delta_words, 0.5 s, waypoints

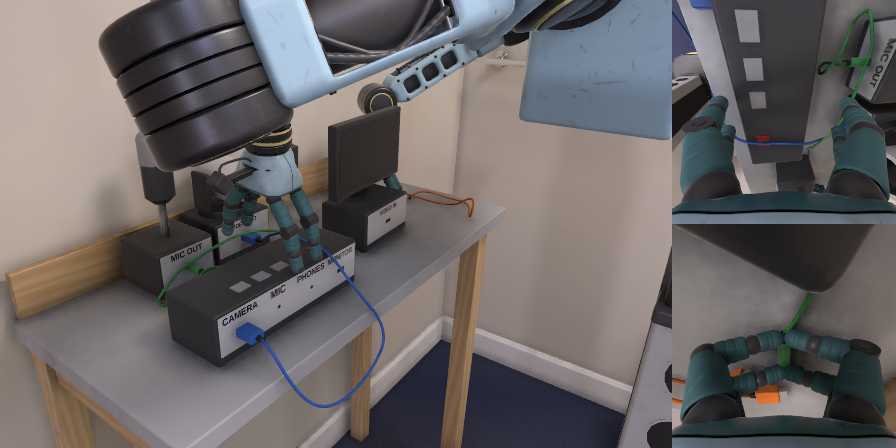R 76 424 1049, -1 100 -3, -98 -1 20, 0, tips 19 -8 109, 19 8 109, -19 5 106, -19 -4 106. L -89 313 667, -4 99 12, -78 -10 62, 112, tips 18 66 131, 19 -66 131, -19 -66 131, -19 66 131. Base. Camera 417, 0 40 92, 100 0 0

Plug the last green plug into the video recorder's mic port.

R down 3 tipaway 0t500503498i500494496m500501501r500500501 L right 14 down 9 away 5 tipnear 1 cw 1 tipright 7i500500500m500501500r500500500 B500500500
